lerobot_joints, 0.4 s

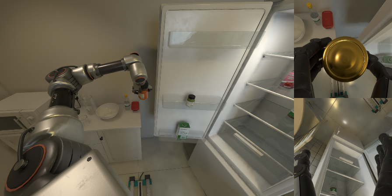R joints 144 44 -112 107 130 -97 -32, 496 -270 638, 0 0 -100, 0 100 0, 126, tips 0 -75 145, 23 74 147, 0 74 147, -23 74 147. L joints 115 73 -100 112 -118 89 -17, 565 475 489, 54 40 -75, 59 -80 0, 64, tips 0 44 145, 23 -29 146, 0 -38 147, -23 -35 147. Torso joints 867. Head 40 33. Camera 118 58 818, 64 54 -54, 64 -77 0
{"right_j1.pos": 143.9, "right_j2.pos": 44.2, "right_j3.pos": -111.7, "right_j4.pos": 107.1, "right_j5.pos": 130.4, "right_j6.pos": -97.1, "right_j7.pos": -31.9, "right_grip.pos": 100, "right_thumb_x.pos": 0.0, "right_thumb_y.pos": -75.3, "right_thumb_z.pos": 145.1, "right_index_x.pos": 23.0, "right_index_y.pos": 73.6, "right_index_z.pos": 146.7, "right_middle_x.pos": 0.0, "right_middle_y.pos": 73.6, "right_middle_z.pos": 146.7, "right_ring_x.pos": -23.0, "right_ring_y.pos": 73.6, "right_ring_z.pos": 146.7, "left_j1.pos": 114.8, "left_j2.pos": 73.0, "left_j3.pos": -99.6, "left_j4.pos": 112.4, "left_j5.pos": -118.4, "left_j6.pos": 88.8, "left_j7.pos": -17.0, "left_grip.pos": 50, "left_thumb_x.pos": 0.0, "left_thumb_y.pos": 43.6, "left_thumb_z.pos": 144.7, "left_index_x.pos": 23.0, "left_index_y.pos": -29.2, "left_index_z.pos": 146.5, "left_middle_x.pos": 0.0, "left_middle_y.pos": -37.6, "left_middle_z.pos": 146.6, "left_ring_x.pos": -23.0, "left_ring_y.pos": -35.1, "left_ring_z.pos": 146.6, "t1.pos": 867.5, "pan.pos": 40.1, "tilt.pos": 32.9}

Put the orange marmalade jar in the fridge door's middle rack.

{"right_j1.pos": 144.0, "right_j2.pos": 44.4, "right_j3.pos": -111.7, "right_j4.pos": 107.3, "right_j5.pos": 130.4, "right_j6.pos": -97.0, "right_j7.pos": -31.9, "right_grip.pos": 100, "right_thumb_x.pos": 0.0, "right_thumb_y.pos": -75.3, "right_thumb_z.pos": 145.1, "right_index_x.pos": 23.0, "right_index_y.pos": 73.6, "right_index_z.pos": 146.8, "right_middle_x.pos": 0.0, "right_middle_y.pos": 73.6, "right_middle_z.pos": 146.8, "right_ring_x.pos": -23.0, "right_ring_y.pos": 73.6, "right_ring_z.pos": 146.8, "left_j1.pos": 113.3, "left_j2.pos": 56.7, "left_j3.pos": -98.0, "left_j4.pos": 106.3, "left_j5.pos": -118.3, "left_j6.pos": 92.8, "left_j7.pos": -8.3, "left_grip.pos": 39, "left_thumb_x.pos": 0.0, "left_thumb_y.pos": 10.7, "left_thumb_z.pos": 136.9, "left_index_x.pos": 23.0, "left_index_y.pos": -10.4, "left_index_z.pos": 141.6, "left_middle_x.pos": 0.0, "left_middle_y.pos": -19.1, "left_middle_z.pos": 143.5, "left_ring_x.pos": -23.0, "left_ring_y.pos": -14.9, "left_ring_z.pos": 142.3, "t1.pos": 867.6, "pan.pos": 40.0, "tilt.pos": 32.9}
